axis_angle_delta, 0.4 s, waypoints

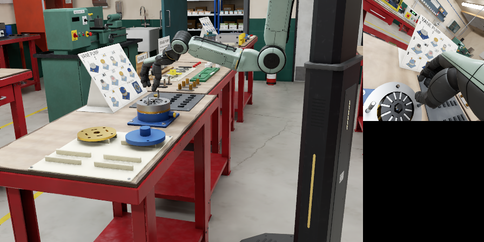R 589 134 135, 26 -4 -96, 95 -17 26, 27, tips 20 33 149, 31 79 150, 8 79 150, -13 49 80. Base. Camera -507 1352 490, 58 -76 -30, -80 -60 -2

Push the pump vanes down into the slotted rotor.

position: 0.3 -0.4 -2.6; gripper: 2.7; thumb: 0.0 0.0 0.0; middle: 0.0 -0.1 0.0; ring: 0.0 0.0 0.0
base: 0.0 0.0 0.0
